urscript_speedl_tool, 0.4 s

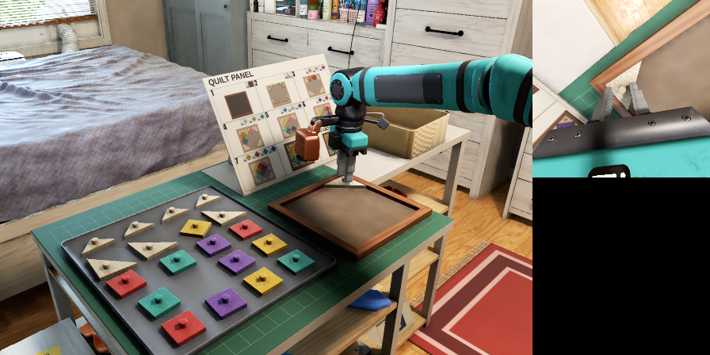R 193 517 1038, -1 100 0, 32 0 -95, 30. Camera 1411, 0 45 89, 100 1 0

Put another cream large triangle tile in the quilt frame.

speedl(in_tool([-0.114, 0.021, -0.060, 0.00, 0.00, 0.00]), a=5)
rq_move(186)
